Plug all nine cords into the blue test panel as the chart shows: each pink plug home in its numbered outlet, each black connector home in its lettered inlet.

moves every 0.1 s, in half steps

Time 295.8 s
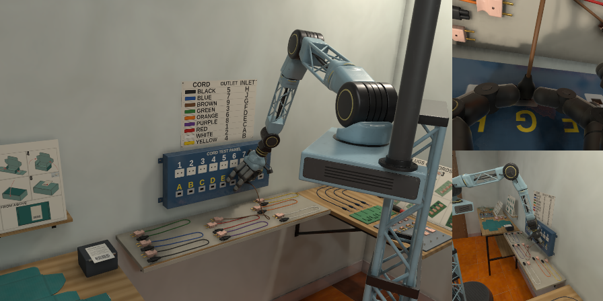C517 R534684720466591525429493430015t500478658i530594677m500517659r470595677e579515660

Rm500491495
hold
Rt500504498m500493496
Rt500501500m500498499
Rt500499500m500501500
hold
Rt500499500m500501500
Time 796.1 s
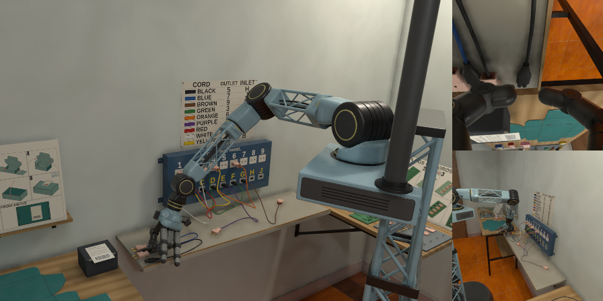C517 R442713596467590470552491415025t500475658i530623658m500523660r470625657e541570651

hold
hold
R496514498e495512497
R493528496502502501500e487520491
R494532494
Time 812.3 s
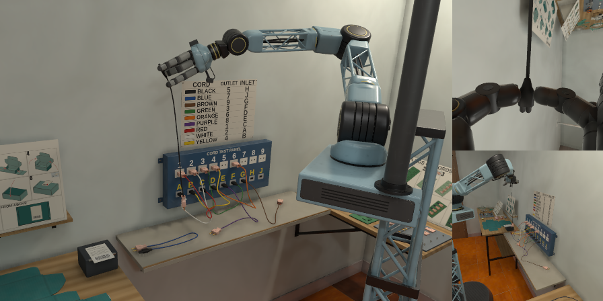C517 R447544621411543484516497401014t500480659i530602674m500517660r470595676e622510653

hold
hold
hold
hold
hold
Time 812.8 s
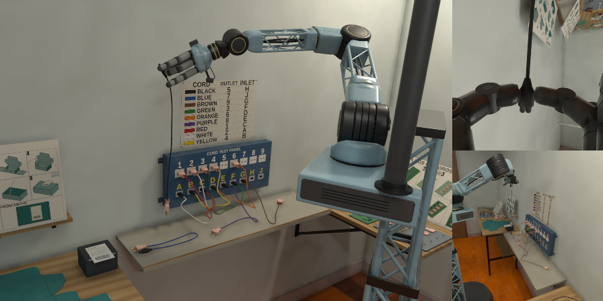C517 R447544621411543484516497401014t500480659i530602674m500517660r470595676e622510653

hold
hold
hold
hold
hold
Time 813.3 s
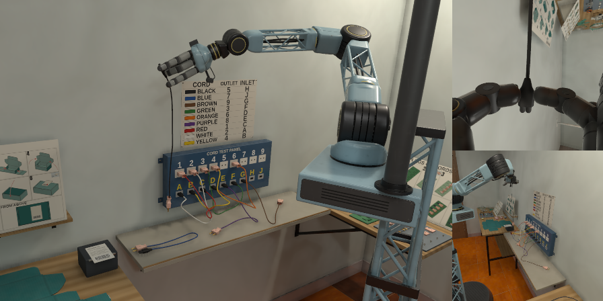C517 R447544621411543484516497401014t500480659i530602674m500517660r470595676e622510653

hold
hold
hold
hold
hold
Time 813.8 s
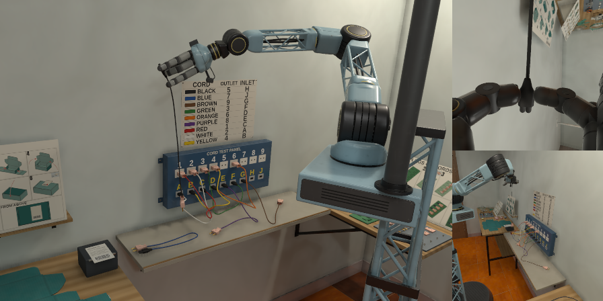C517 R447544621411543484516497401014t500480659i530602674m500517660r470595676e622510653

hold
hold
hold
hold
hold
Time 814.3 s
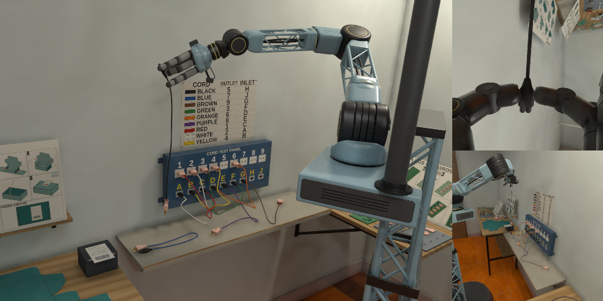C517 R447544621411543484516497401014t500480659i530602674m500517660r470595676e622510653

hold
hold
hold
hold
hold
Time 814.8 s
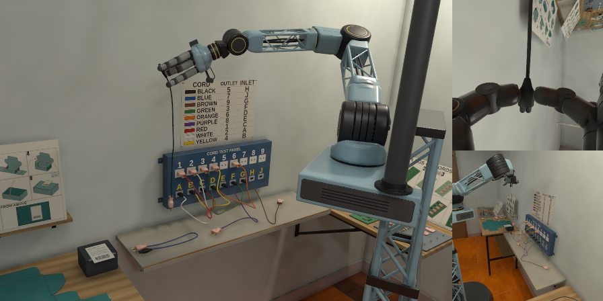C517 R447544621411543484516497401014t500480659i530602674m500517660r470595676e622510653

hold
hold
hold
hold
hold
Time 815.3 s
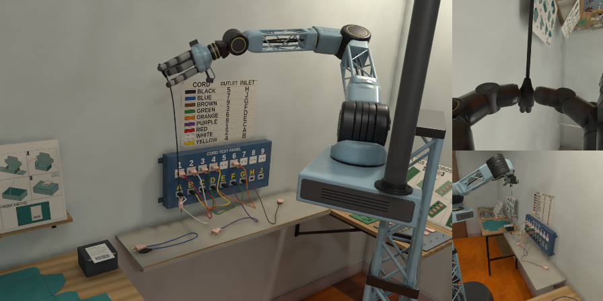C517 R447544621411543484516497401014t500480659i530602674m500517660r470595676e622510653

hold
hold
hold
hold
hold
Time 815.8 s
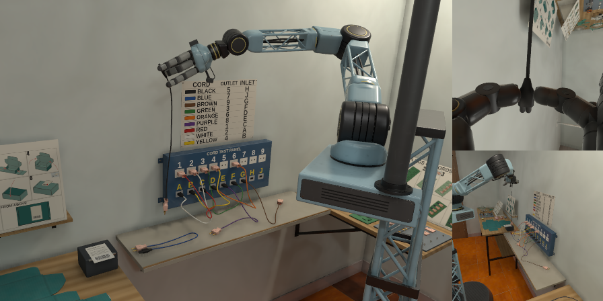C517 R447544621411543484516497401014t500480659i530602674m500517660r470595676e622510653

hold
hold
hold
hold
hold
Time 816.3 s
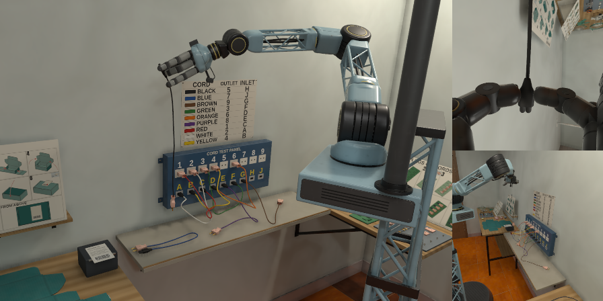C517 R447544621411543484516497401014t500480659i530602674m500517660r470595676e622510653

hold
hold
hold
hold
hold
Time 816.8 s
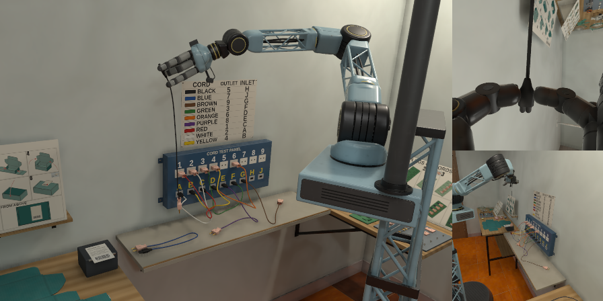C517 R447544621411543484516497401014t500480659i530602674m500517660r470595676e622510653

hold
hold
hold
hold
hold
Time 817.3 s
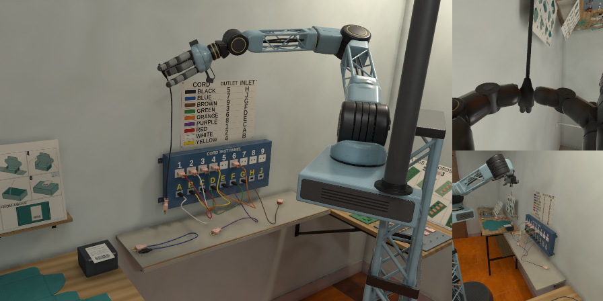C517 R447544621411543484516497401014t500480659i530602674m500517660r470595676e622510653

hold
hold
hold
hold
hold
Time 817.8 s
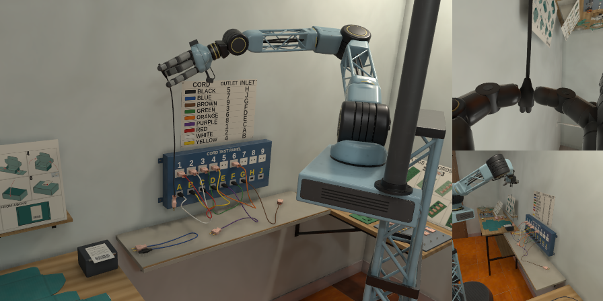C517 R447544621411543484516497401014t500480659i530602674m500517660r470595676e622510653

hold
hold
hold
hold
hold
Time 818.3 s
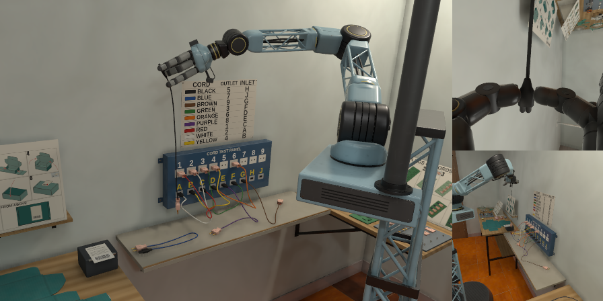C517 R447544621411543484516497401014t500480659i530602674m500517660r470595676e622510653

hold
hold
hold
hold
hold
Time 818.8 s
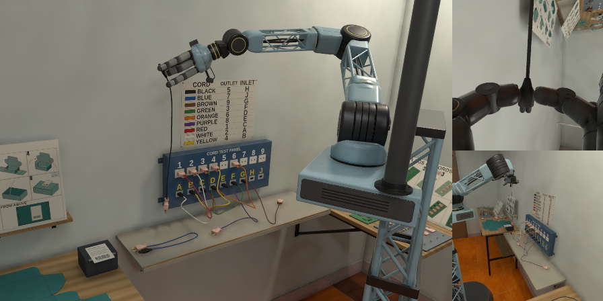C517 R447544621411543484516497401014t500480659i530602674m500517660r470595676e622510653

hold
hold
hold
hold
hold
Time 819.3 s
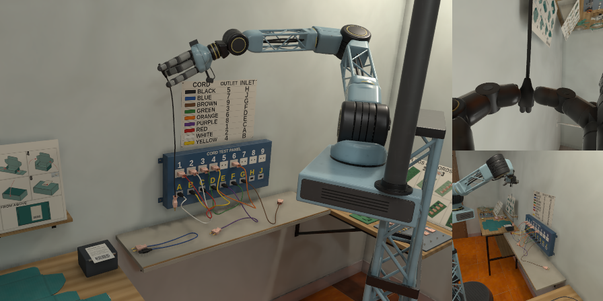C517 R447544621411543484516497401014t500480659i530602674m500517660r470595676e622510653

hold
hold
hold
hold
hold
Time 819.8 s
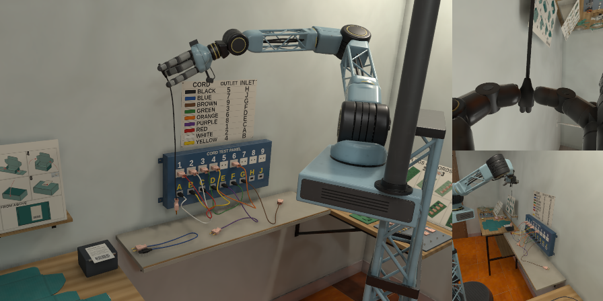C517 R447544621411543484516497401014t500480659i530602674m500517660r470595676e622510653

hold
hold
hold
hold
hold
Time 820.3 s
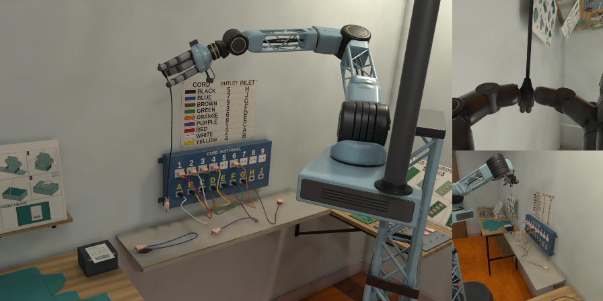C517 R447544621411543484516497401014t500480659i530602674m500517660r470595676e622510653

hold
Rt500507496
hold
hold
hold
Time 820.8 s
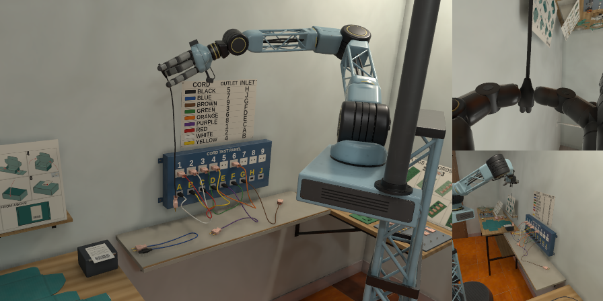C517 R447544621411543484516497401014t500480659i530602674m500517660r470595676e622510653

hold
hold
hold
hold
hold
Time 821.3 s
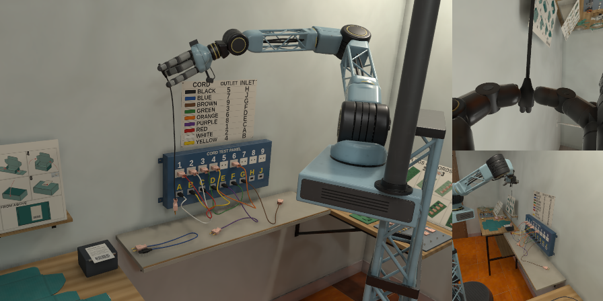C517 R447544621411543484516497401014t500480659i530602674m500517660r470595676e622510653

hold
hold
hold
hold
hold
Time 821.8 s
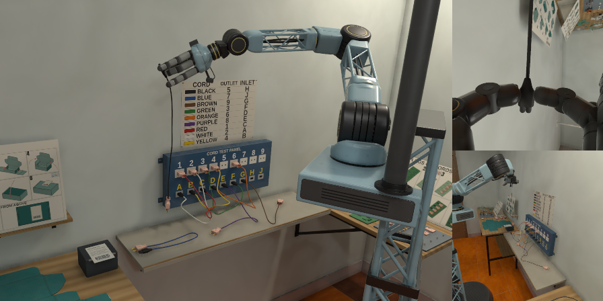C517 R447544621411543484516497401014t500480659i530602674m500517660r470595676e622510653

hold
hold
hold
hold
hold
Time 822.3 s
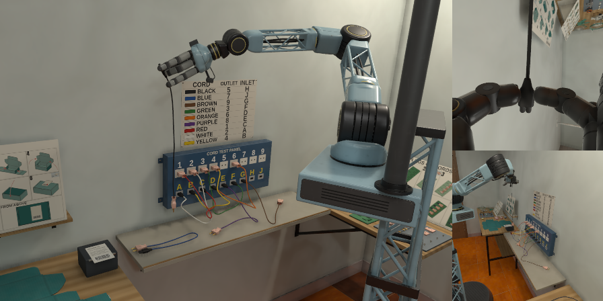C517 R447544621411543484516497401014t500480659i530602674m500517660r470595676e622510653

hold
hold
hold
hold
hold
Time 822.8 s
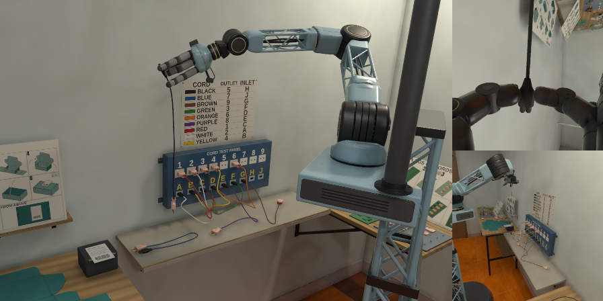C517 R447544621411543484516497401014t500480659i530602674m500517660r470595676e622510653

hold
hold
hold
R503496499502504505500e509482489
R504494497502506513500e515468481
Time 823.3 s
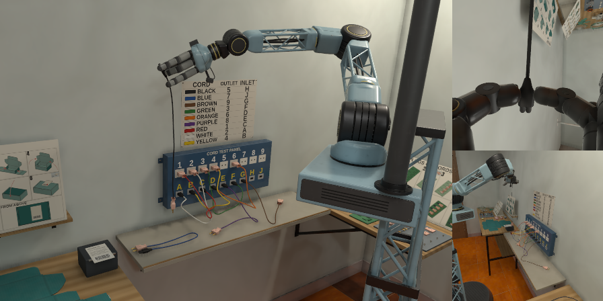C517 R447544622410542485515497401014t500480659i530602674m500517660r470595676e623509653

R506490494501506514500t500508495m500489494e516468479
R513488498500504516500t500507496m500490495e523486488
R523484508497494521500e541508495
R532476517494488527500e548490483
R533474523493486528500t500508495m500488493e539454462
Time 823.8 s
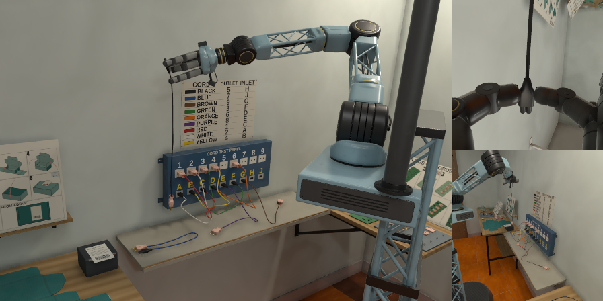C517 R452539623404525484517499401014t500480659i530603674m500517660r470595676e631505648

R532478516494484527500t500510494m500485492e528456465
R530478516494484527500t500511493m500483490e526496489
R532476525494484527500t500513492m500481489e526528510
R531478526495484525500t500514491m500479487e523538517
R524484515496486520500t500515491m500478487e515536518
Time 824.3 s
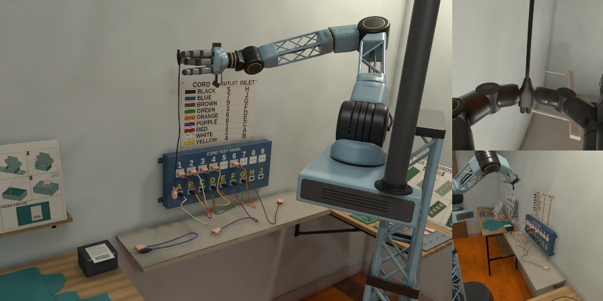C517 R461533628405501469531500405014t500480659i530603674m500517660r470595676e639503645

R511490504497492514500e507526513
R504496502t500514491m500479487r500499500e503512506
Rt500511493i500504497m500484491r500498501e501506503
R500500500t500507496i500504498m500490495r500497501
Rr500499500
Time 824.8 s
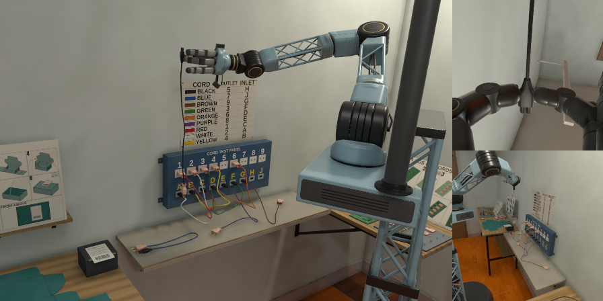C517 R462531628406494466534500406014t500480659i530602674m500517660r470593677e639506647

Ri500505497
Ri500503498r500502499
hold
Re497484494
Re489464483
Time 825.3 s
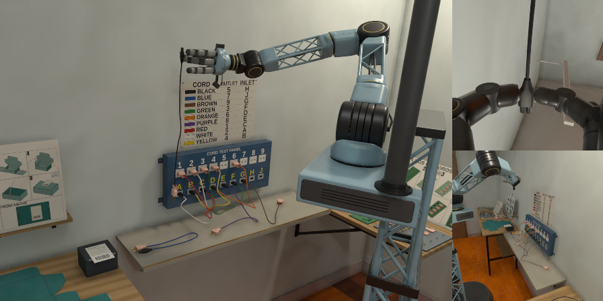C517 R462531628406494466534500406014t500480659i530605672m500517660r470594676e639505646

Re484452475
Re481448471
Re480448471
Re476448469
R498500499e474450468
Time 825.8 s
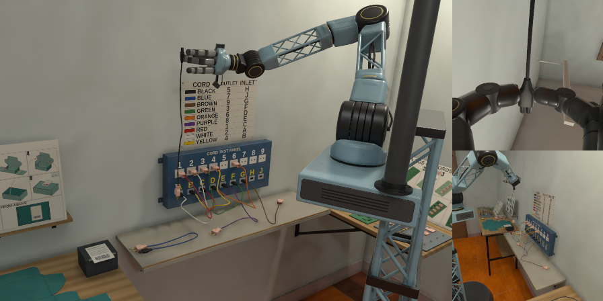C517 R462531628406494466534500406014t500480659i530605672m500517660r470594676e634492639

Re473450467
Re471452466
Re471452466
Re469456465
Re467458464
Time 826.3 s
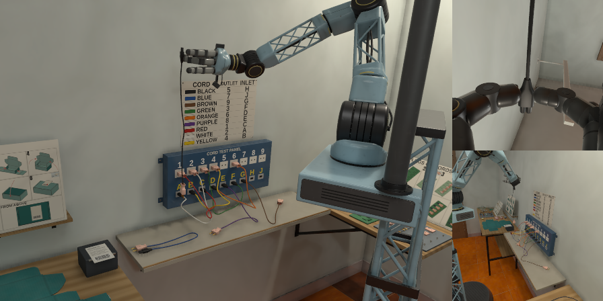C517 R462531628406494466534500406014t500480659i530605672m500517660r470594676e626479629

Re466458463
R498500499e465460465
Re465464465
Re465466465
Re465468465
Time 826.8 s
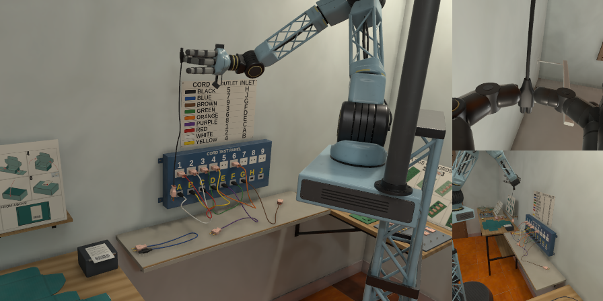C517 R462531628406495466534500406014t500480659i530605672m500517660r470594676e617468620

Re464470466
Re466472467
Re466474467
Re467478468
Re466480470
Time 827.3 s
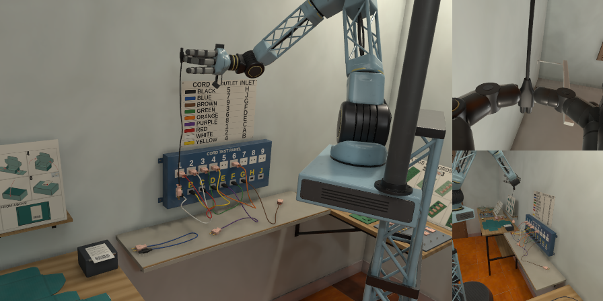C517 R462531628406495466534500406014t500480659i530605672m500517660r470594676e607461611

Re466480470
Re468482471
Re470486472
Re471486475
Re472486476
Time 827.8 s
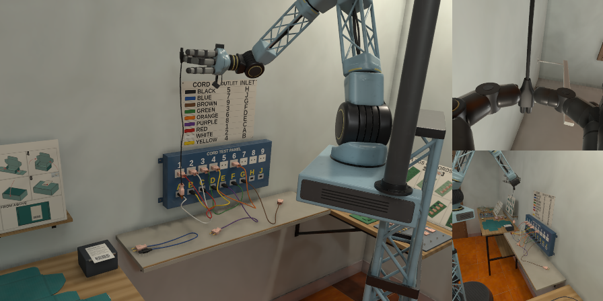C517 R462531628406495466534500406014t500480659i530605672m500517660r470594676e598457604

Re472488476
R500498500e472490476
Re473490478
Re475492479
Re475494479
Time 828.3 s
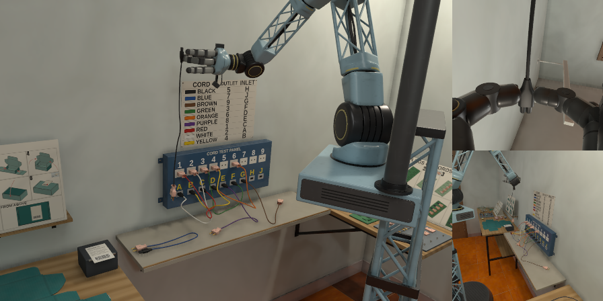C517 R462531628406495466534500406014t500480659i530605672m500517660r470594676e591454598

Re477494480
Re476494482
Re476494482
Re477496483
Re479498484
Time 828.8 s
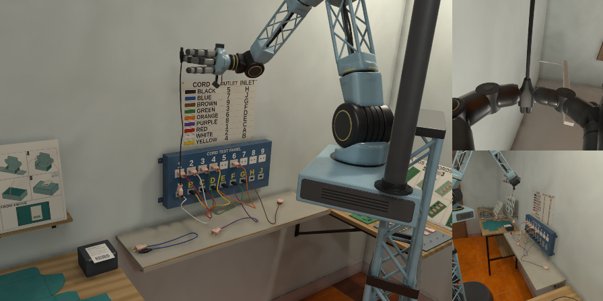C517 R462531628406495466534500406014t500480659i530605672m500517660r470594676e585453593

hold
hold
hold
hold
hold
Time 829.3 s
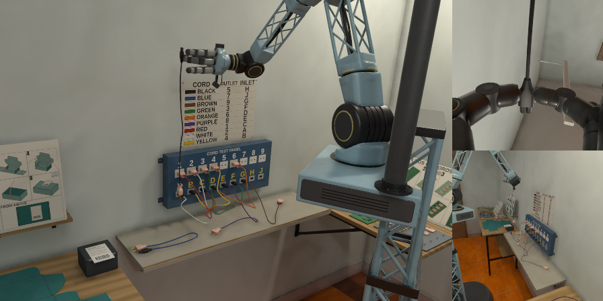C517 R462531628406495466534500406014t500480659i530605672m500517660r470594676e583453592

hold
hold
hold
hold
hold
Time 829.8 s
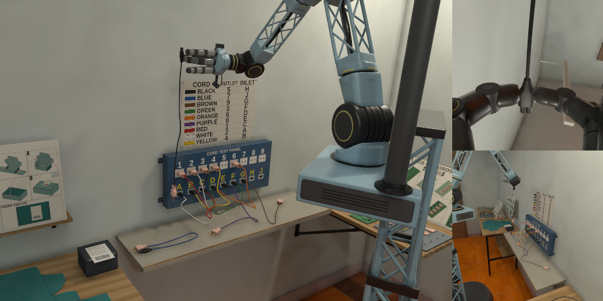C517 R462531628406495466534500406014t500480659i530605672m500517660r470594676e583453592

hold
hold
hold
hold
hold
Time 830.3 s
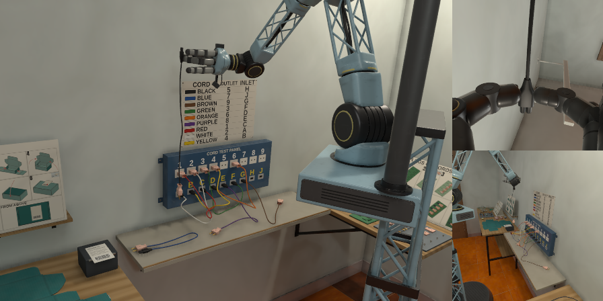C517 R462531628406495466534500406014t500480659i530605672m500517660r470594676e583453592

hold
R511498506500502500500
R522498510499504497500
R532498516500504496500
R538498519501504494500
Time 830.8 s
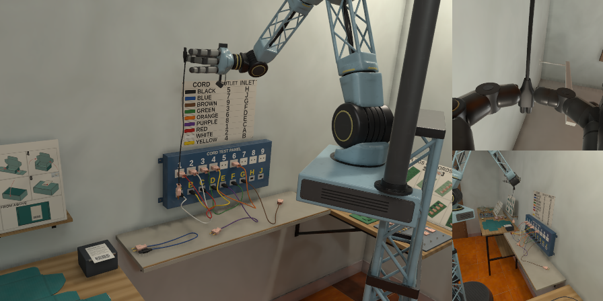C517 R466531630405496468532500405014t500480659i530605672m500517660r470594676e585452590

R540500522501506494500
R546500525501506494500
R555498528502506492500
R565498536502508492500
R575498542502510492500t500508495i500503498m500489495
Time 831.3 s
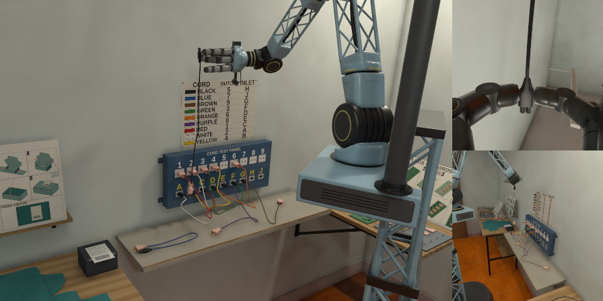C517 R480531638403503474526499403014t500480659i530605672m500517660r470594676e591449584

R581500545503512490500t500507495m500490495
R583500548501512489500t500509495m500488494
R587500550501512489500t500510494m500485492
R587500553501514489500t500511493m500483490
R587500553500514491500t500513492m500481489
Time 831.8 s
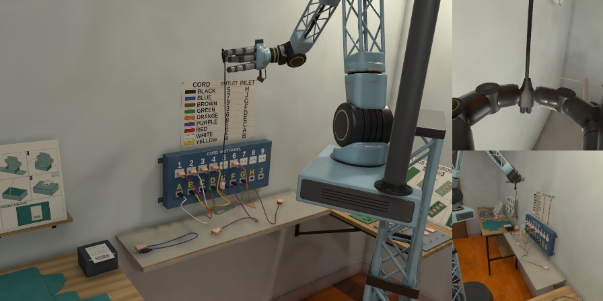C517 R503531651402512486514499401014t500480659i530605672m500517660r470594676e597446577

R586500552501512494500t500514491m500479487
R584500555501512494500t500515491m500478487
R584502558500514491500
R585502556499514493500
R584502555501514494500
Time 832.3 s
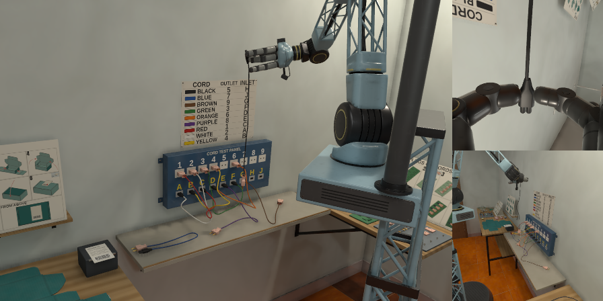C517 R527532666402519498501498400014t500480659i530605672m500517660r470594676e602446577

R582504559500514496500t500513492m500480488
R581506561500514496500t500514491m500479487
R581508561500516496500t500511493i500502499m500484491r500499501
R581508561498516495500t500509494m500486492
R578508561500516496500t500508495m500489494
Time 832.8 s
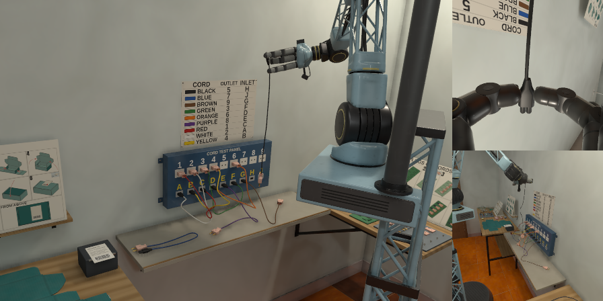C517 R549534683403523511488499401014t500480659i530606671m500517660r470594677e605448582

R577510563500516496500t500507496
R576510565499516497500t500508495r500501499
R576512565499516497500t500509494i500501499m500486492e523514533
R576514565499516497500t500508495m500488494r500501500e525514534
R575514567500516496500t500509494i500500499m500486492r500501500
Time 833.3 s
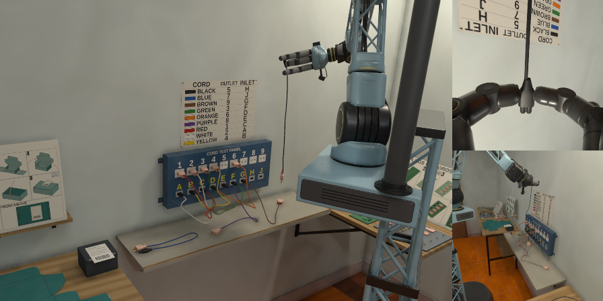C517 R571537700407527525474498403014t500480659i530607671m500517660r470594676e611451592

R572514567500516496500t500508496i500497502m500488494r500499500
R571518567497518496500i500495503r500499500
R571522567497518496500t500509494i500494504m500486492
R568530563499516497500t500511494i500497501m500484491r500501500
R563538560498516495500t500512493i500499500m500482490
